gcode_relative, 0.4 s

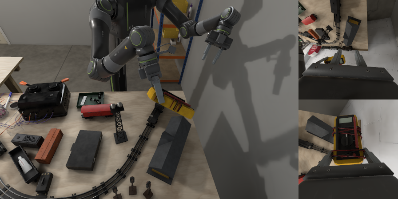R 641 -426 414, 53 -13 -84, 63 -60 50, 95. L 673 -64 421, 6 -62 -78, 91 35 -20, 42. Camera 862 -781 824, -41 56 -72, 76 64 6

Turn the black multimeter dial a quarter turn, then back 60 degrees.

T1 G91 G1 X27.5 Y89.6 Z4.3 A0.4 B-2.4 C12.5 S85.4
T2 G91 G1 X4.8 Y-13.6 Z22.5 A5.1 B-12.5 C-8.9 S42.5
